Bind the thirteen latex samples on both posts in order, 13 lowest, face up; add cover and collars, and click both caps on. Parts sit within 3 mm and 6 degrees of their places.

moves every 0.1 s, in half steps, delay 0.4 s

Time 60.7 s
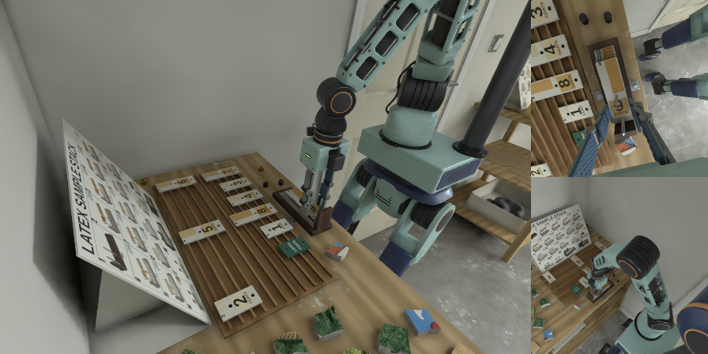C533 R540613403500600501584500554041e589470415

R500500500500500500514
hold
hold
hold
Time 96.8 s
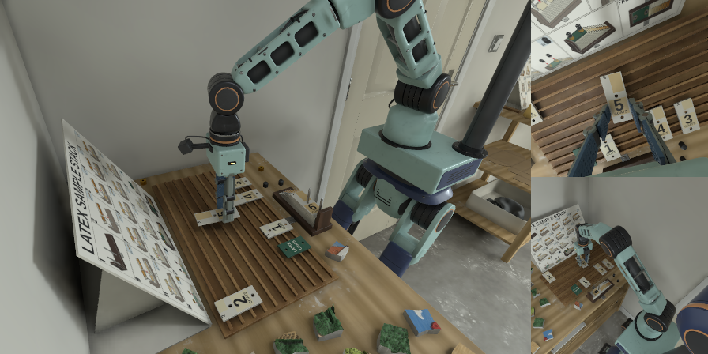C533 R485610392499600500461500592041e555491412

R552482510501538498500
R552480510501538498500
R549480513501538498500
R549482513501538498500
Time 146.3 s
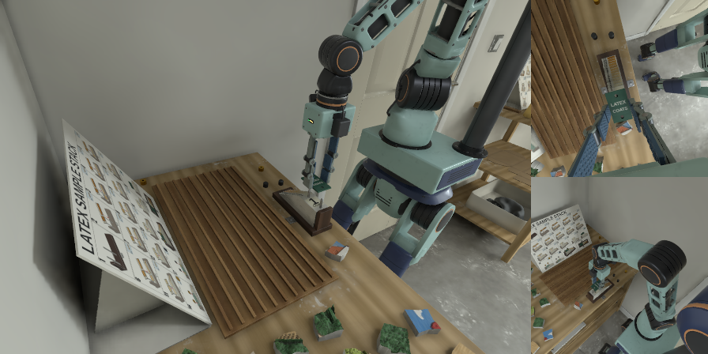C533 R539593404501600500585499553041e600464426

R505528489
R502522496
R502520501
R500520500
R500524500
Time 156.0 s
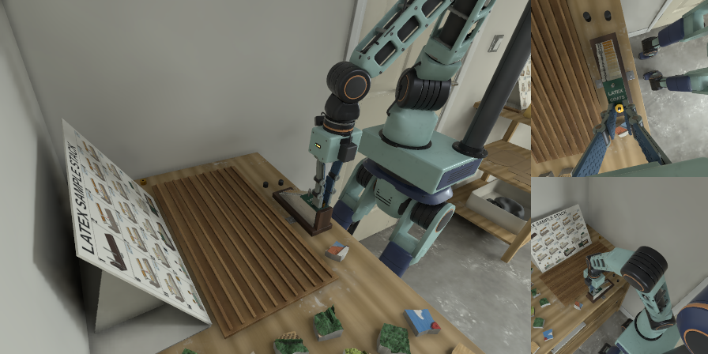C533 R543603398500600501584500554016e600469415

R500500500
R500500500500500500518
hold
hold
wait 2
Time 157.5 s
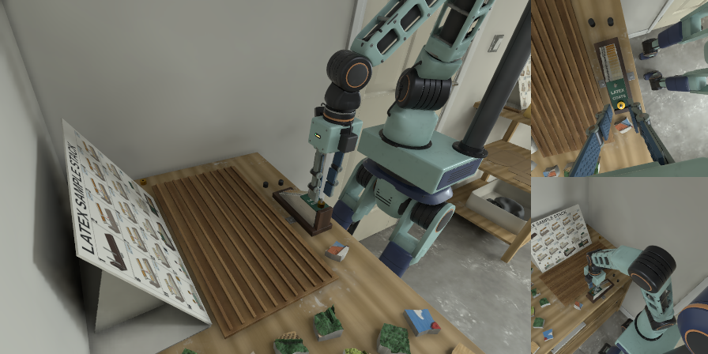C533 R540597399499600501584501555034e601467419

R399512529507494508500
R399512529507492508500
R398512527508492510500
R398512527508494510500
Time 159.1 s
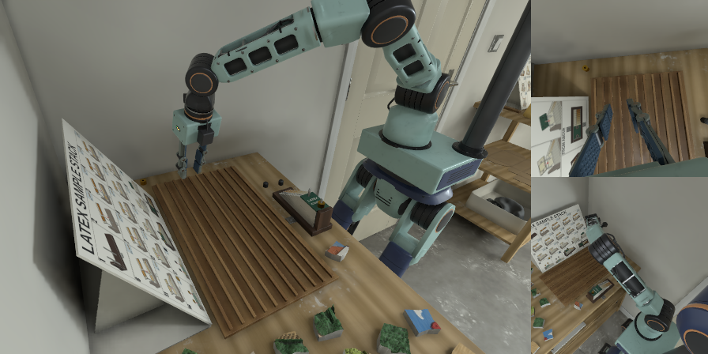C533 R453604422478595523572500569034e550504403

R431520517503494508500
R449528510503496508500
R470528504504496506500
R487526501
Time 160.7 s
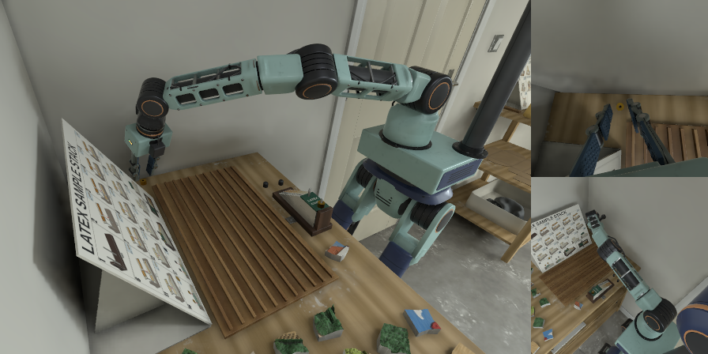C533 R419617432467589530566500575034e527535418

hold
R500500500499500502475
hold
hold
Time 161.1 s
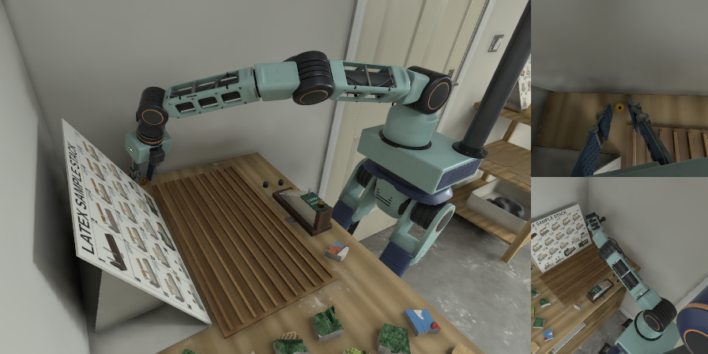C533 R418621432467589530566500575034e527538418

hold
hold
hold
hold
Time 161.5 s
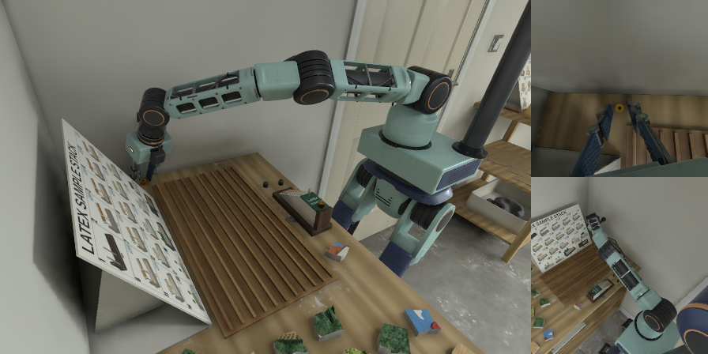C533 R418621432466589529566500575028e527537418

hold
R500478500
R504454500
R525434494
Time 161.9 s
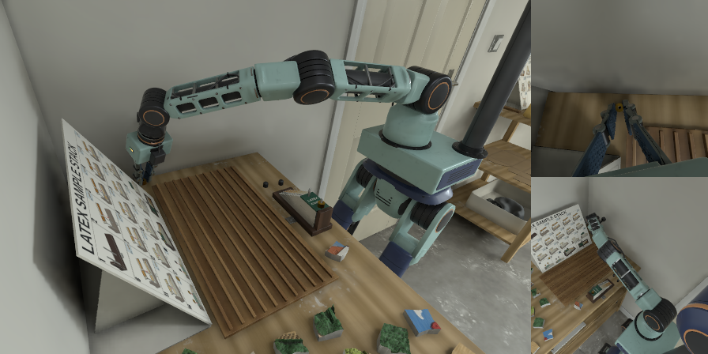C533 R418621432466589529566500575016e527537418

R549432489501502498500
R575448483
R596470482501504498500
R606482479e581428438
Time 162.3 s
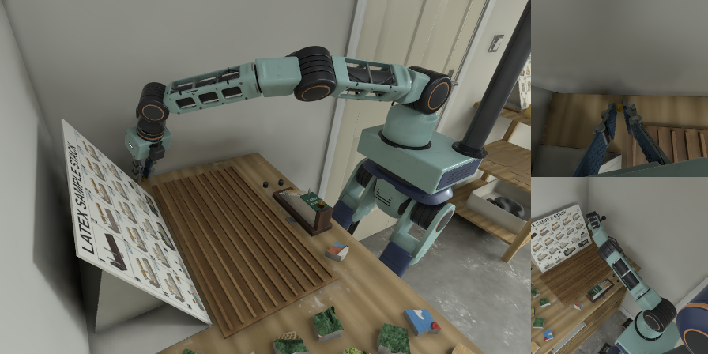C533 R418617432466589529566501575016e528534417

R606484478501504498500e581438446
R606486478
R606486479502506496500
R606486478
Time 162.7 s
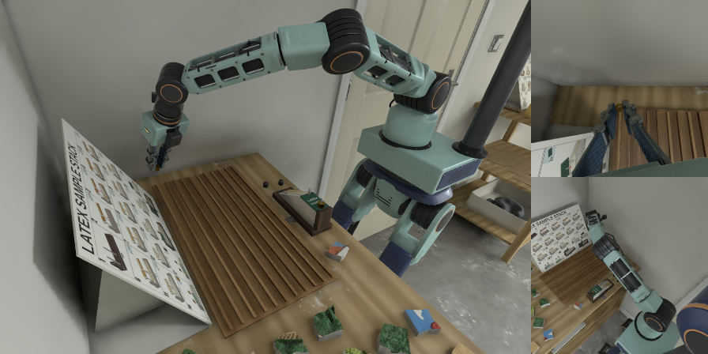C533 R434606429466589529566501575016e540515407

R606484478501504498500
R606486478501504498500
R604486479501504498500
R605484477501504498500
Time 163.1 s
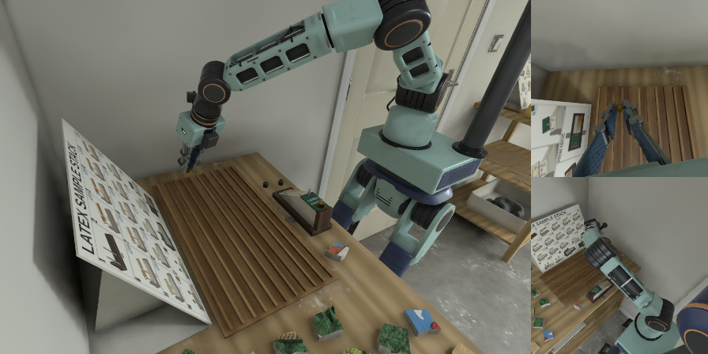C533 R457602424467589530568501573016e559501398

R605484477501504498500
R605486477501504498500
R606486478501504498500
R605484477501504498500
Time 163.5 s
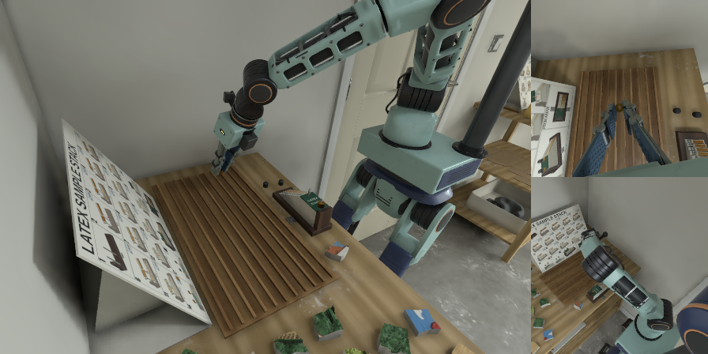C533 R477600420467589530569501572016e578491394

R605484477501504498500
R600486477501504498500
R593486478501504498500
R578488482503504499500
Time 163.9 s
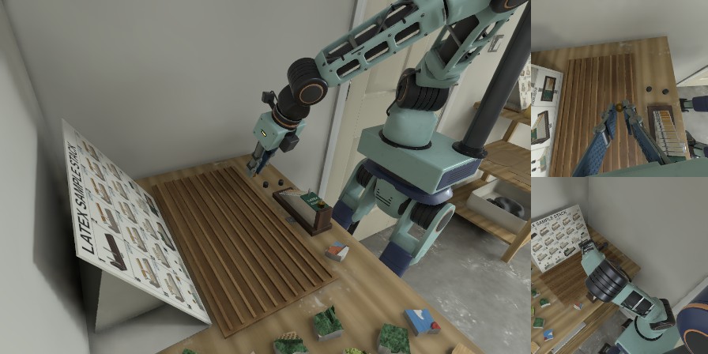C533 R500596415468590531571501571016e598484394

R563490487
R544492489501502498500
R532494492
R515498496
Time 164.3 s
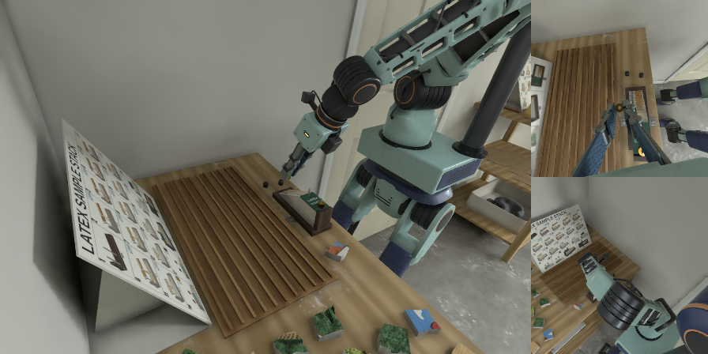C533 R525593410469590531572501569016e618479399

R506500496
hold
hold
hold
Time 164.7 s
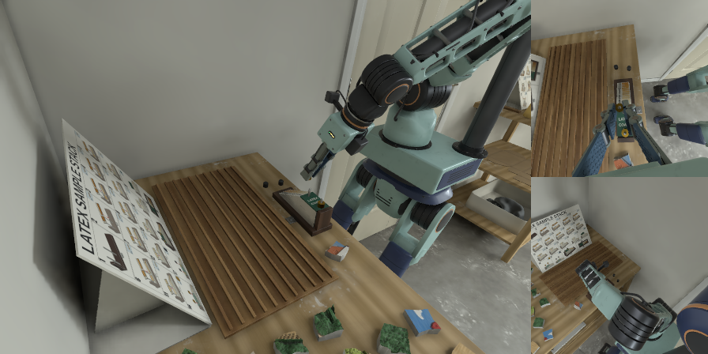C533 R536591408470590532573500568016e627479402

R502514495
R507528490
R505530494
R503522499
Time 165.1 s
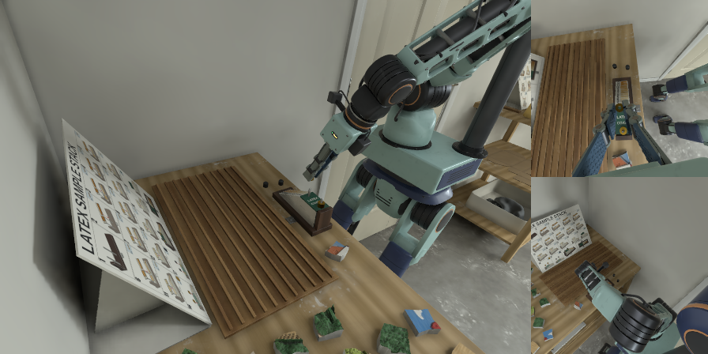C533 R537591408470590532573500568016e628479402

R500520500
R500520500
R501524498
R501526498
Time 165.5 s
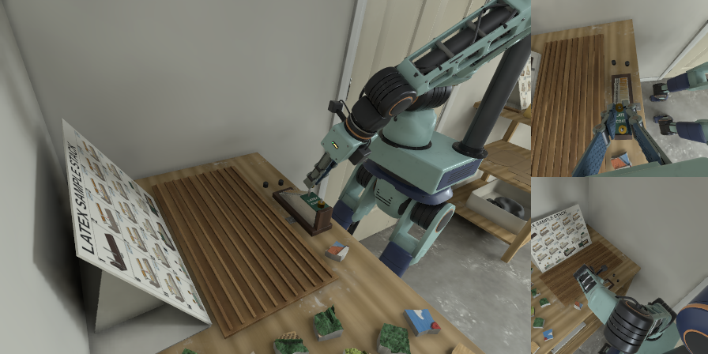C533 R537596407470590533573500568016e627481399

R501520498
R500512500
hold
hold
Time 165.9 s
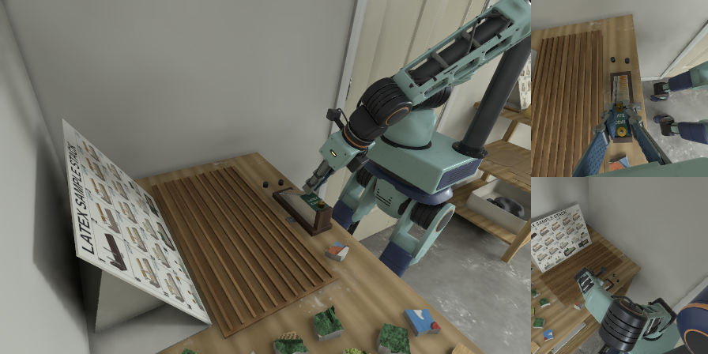C533 R537601407470590533573500568016e626483397

hold
hold
R501498498500500500518
hold
hold
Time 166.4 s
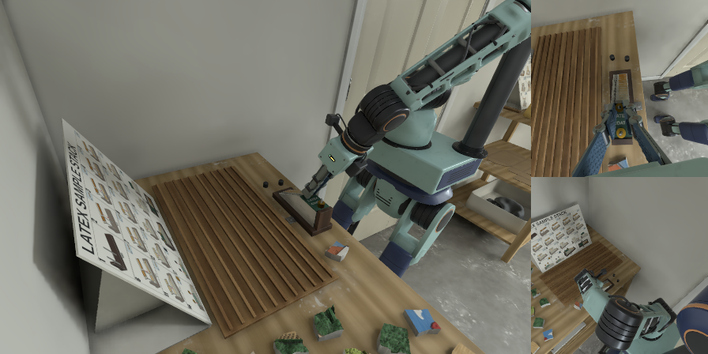C533 R537603407470590532573500568016e624484395

hold
hold
hold
R501478503
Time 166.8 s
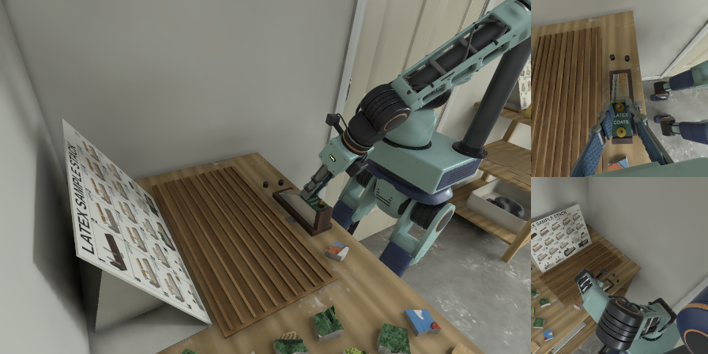C533 R538603407470590532573500568033e625484395

R499460506
R486458531494492493500
R471468559488486484500
R461492583485482480500
R460514589485480480500e394452575
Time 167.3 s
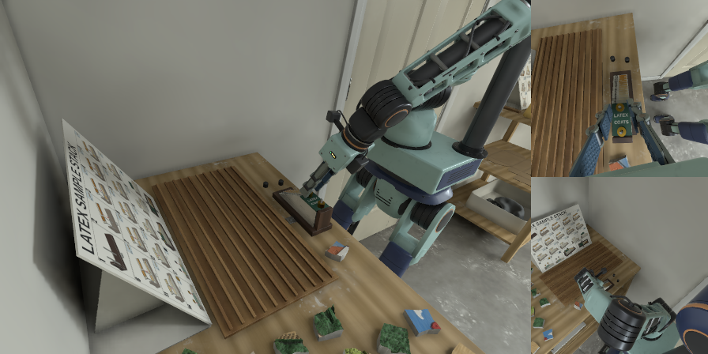C533 R538600407470590532573500568034e625483397

R464526580487482481500e398476551
R466532570488484484500e407494531
R467536569487484485500e408506516
R468540571488484484500e404518505
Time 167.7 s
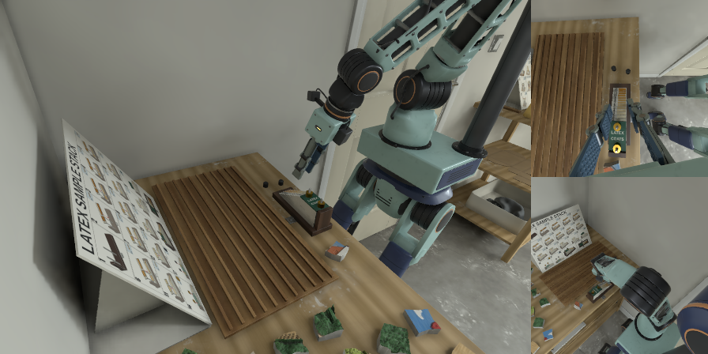C533 R531596421478595521565498576034e613470411

R472542562488484484500e404524509
R480546546489486486500e410524519
R489542530491488491500
R495532515494492493500
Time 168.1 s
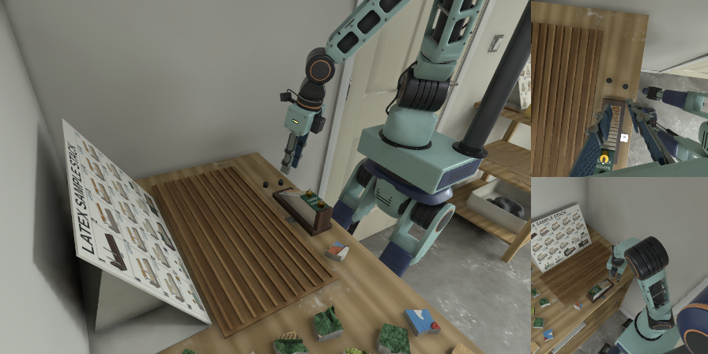C533 R524603436489599509555498583034e592468419

R499522506497496497500
hold
hold
hold
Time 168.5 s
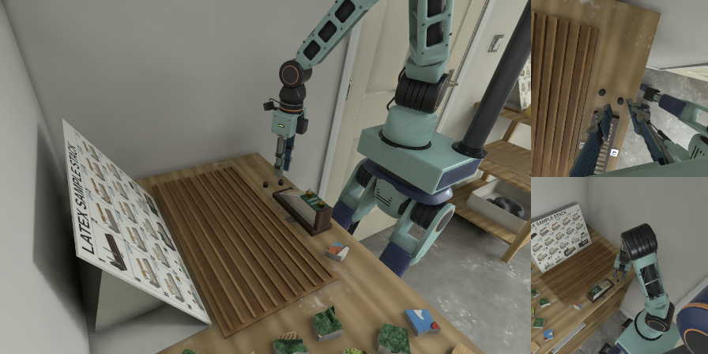C533 R520612445499600501547500588034e573473422

hold
R500514500
R503526499
R502532501
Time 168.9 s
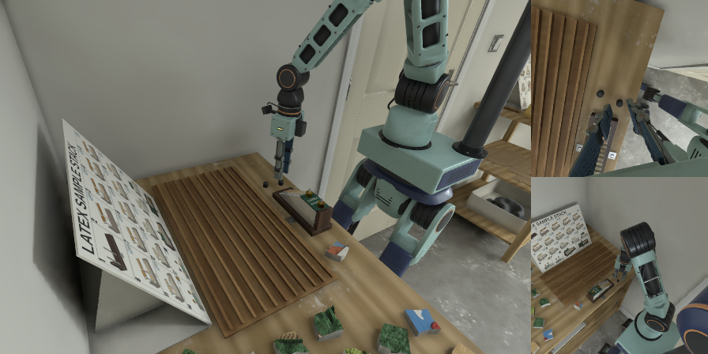C533 R520614445500600500546500589034e569475423

R502530501
R500520500
R500512500
hold
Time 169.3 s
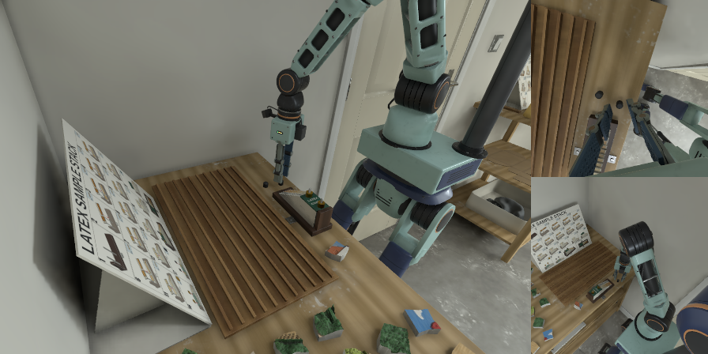C533 R520617445500600500546500589034e567476423

R500500500
hold
R500500500500500500472
hold
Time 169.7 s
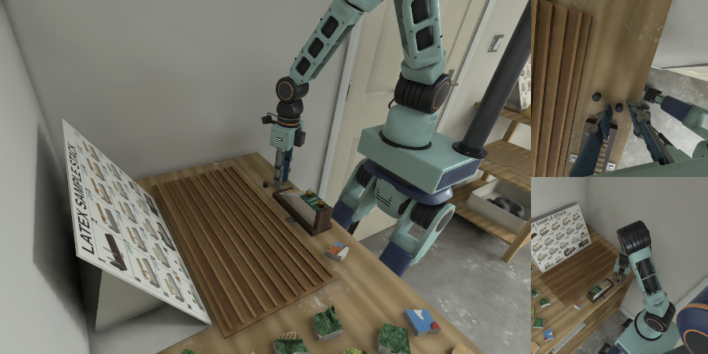C533 R521622445500600500546500589034e563478422

hold
hold
hold
hold
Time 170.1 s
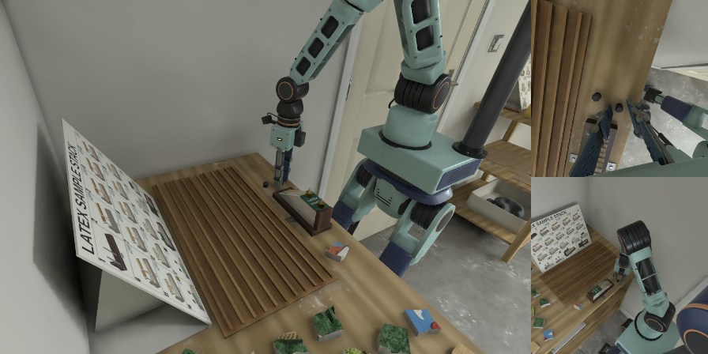C533 R521622445500600500546500589029e563478423

hold
hold
R500480500
R501456498
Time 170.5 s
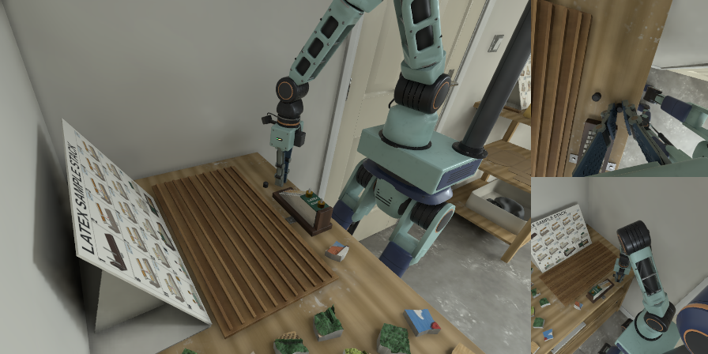C533 R521622445500600500546500589014e563478423

R507434490
R512426477
R521430453
R531440431
R537450418e577478495
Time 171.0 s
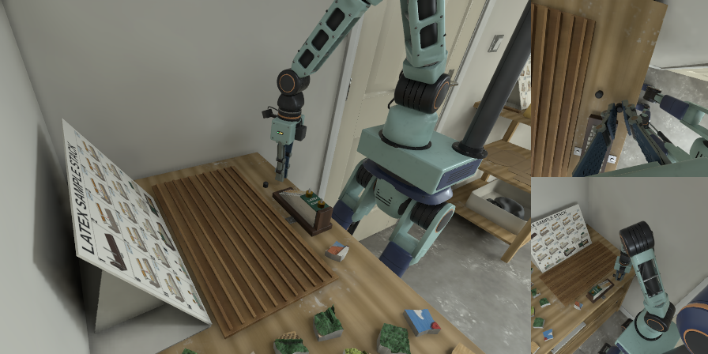C533 R520617445500600500546500589014e567476423

R538456414
R540464411
R540472411
R538480414
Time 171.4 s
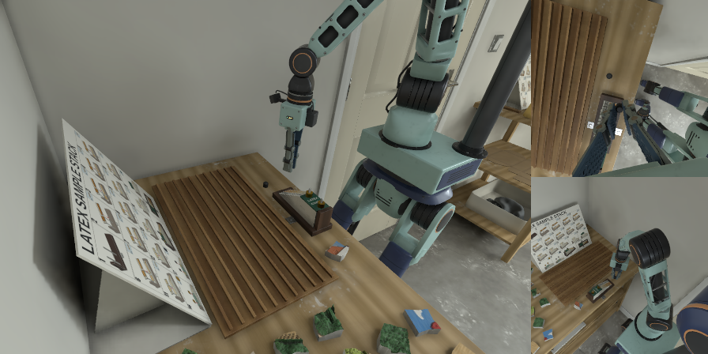C533 R526601433499600500546500589014e584468425

R535488422
R529492434
R525494445
R518496460
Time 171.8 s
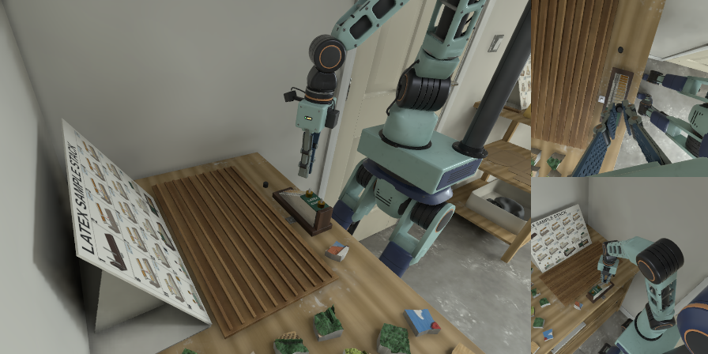C533 R534594415499600501546500589014e597465425

R512496473500500500500
R507498485
hold
hold
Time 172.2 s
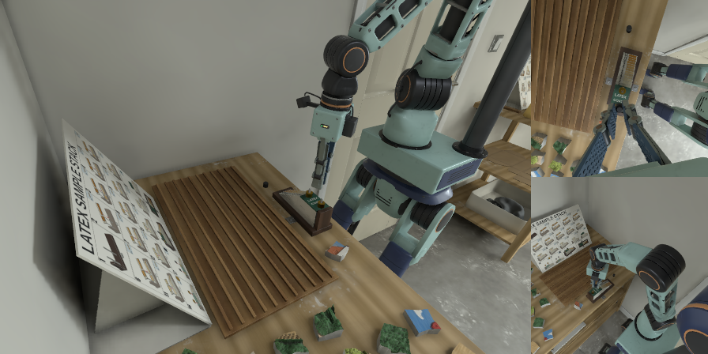C533 R540592402499600501546500589014e603465424

hold
hold
R503516499
R505530498
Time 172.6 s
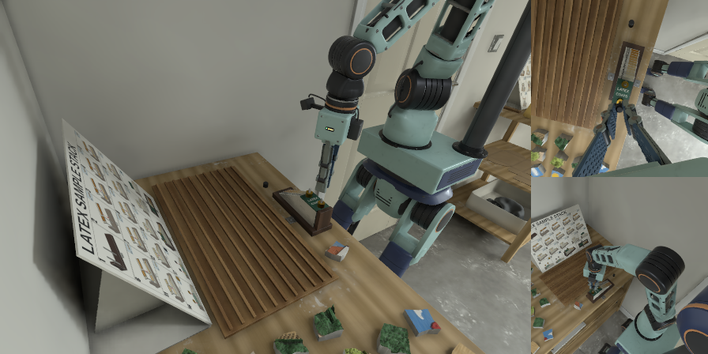C533 R542592399499600501546499589014e604465423

R503532497
R503524499
R502518501
R500518500e497508483
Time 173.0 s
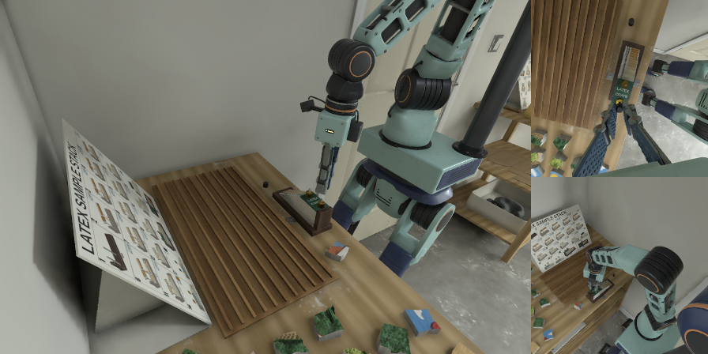C533 R542594399500600501546499589014e604465422

R500518500e496510480
R500516500
R500514500
R497516501
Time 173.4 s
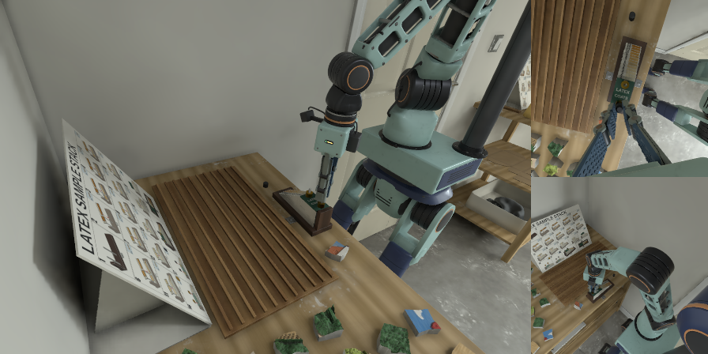C533 R543599398500600501546499589014e602467418

hold
hold
hold
R500504500
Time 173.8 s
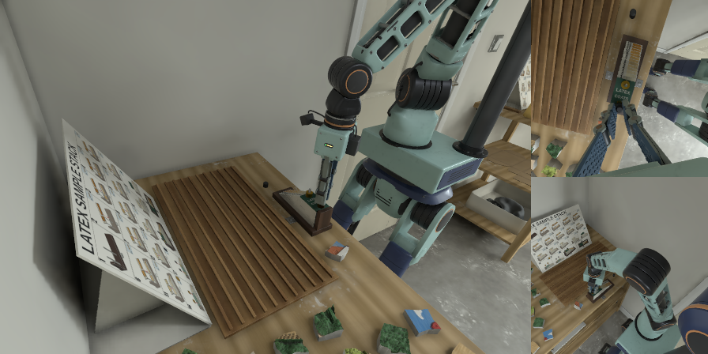C533 R543601398499600500546500589015e602468416

R500496500
R500494500
hold
hold
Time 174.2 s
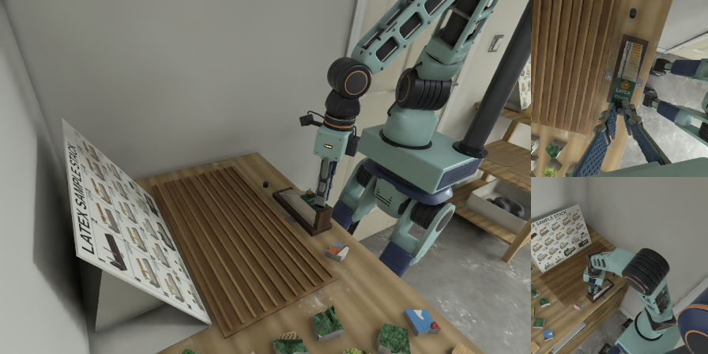C533 R543601398500600501546500589014e601468415

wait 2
R500496500
R500498500
R500500500
hold
